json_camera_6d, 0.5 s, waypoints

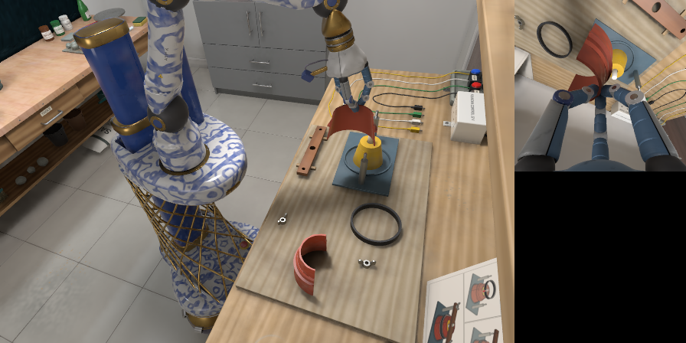R 240 -164 814, 38 74 55, 40 -67 62, 1, tips 0 -10 147, 7 4 146, -6 4 146. Base. Camera 1572, -12 -71 -70
{"arm": {"position": [0.240, -0.164, 0.814], "rotation": [-0.833, 0.012, 0.553, 0.404, -0.670, 0.623], "gripper": 0.001, "thumb": [0.000, -0.010, 0.147], "index": [0.007, 0.004, 0.146], "middle": [-0.006, 0.004, 0.146]}, "base": [0.000, 0.000, 0.000]}

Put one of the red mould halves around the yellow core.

{"arm": {"position": [0.321, -0.186, 0.902], "rotation": [-0.831, 0.008, 0.556, 0.403, -0.682, 0.611], "gripper": 0.000, "thumb": [0.000, -0.002, 0.142], "index": [0.002, -0.002, 0.143], "middle": [0.000, -0.003, 0.141]}, "base": [0.000, 0.000, 0.000]}
